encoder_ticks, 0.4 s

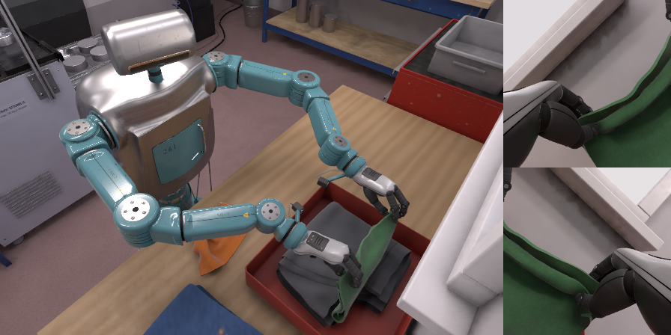R joints 99 14 -90 65 14 -46 80, 796 -52 195, 63 7 -77, 77 8 64, 4, tips 17 42 122, 19 61 125, 4 60 125. L joints 98 30 -89 74 14 -40 78, 796 164 195, 65 -5 -76, -76 6 -65, 2, tips 18 -43 123, 23 -60 126, 4 -60 125. Torso joints 211. Base. Camera 821 -411 867, -44 51 -74, 75 66 0
3175,2209,1025,2788,2206,1528,2957,4,17,42,122,19,61,125,4,60,125,3165,2392,1035,2891,2205,1588,2941,2,18,-43,123,23,-60,126,4,-60,125,211,0,0,2048

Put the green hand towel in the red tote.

3168,2251,1002,2896,2209,1466,2986,0,19,64,112,20,41,118,4,51,121,3160,2437,1010,2991,2209,1535,2967,0,18,-65,111,20,-38,117,4,-53,122,210,0,0,2048
